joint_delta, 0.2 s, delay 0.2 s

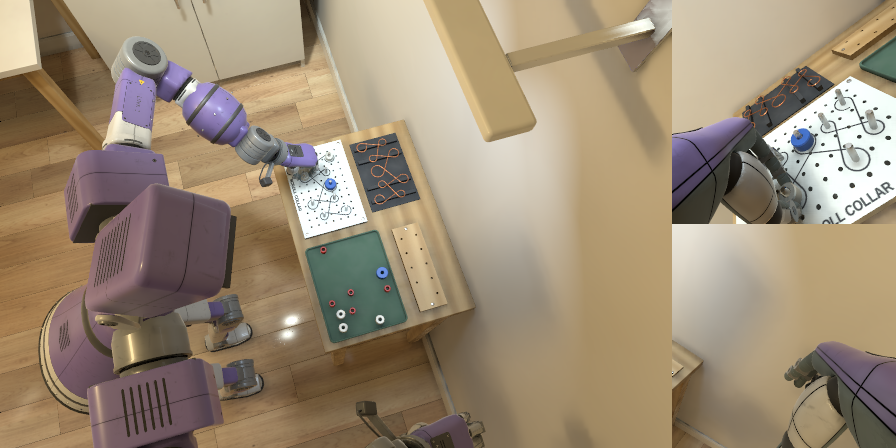R joints 21 117 20 111 102 -61 32, 473 -339 402, 0 0 -100, 100 0 0, 96, tips 15 -12 123, 21 106 124, 4 106 125, -13 107 122. L joints 81 83 -93 123 22 -43 74, 412 323 33, 0 0 -100, -100 -1 0, 8, tips 15 -30 124, 16 -62 125, 7 -45 63, -10 -42 56. Torso joints 433. Base. Camera 333 -258 1298, 9 32 -94, 96 -27 0

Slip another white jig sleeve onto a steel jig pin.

L496497499497493502505492t502492498i501508498m500500500r500500500
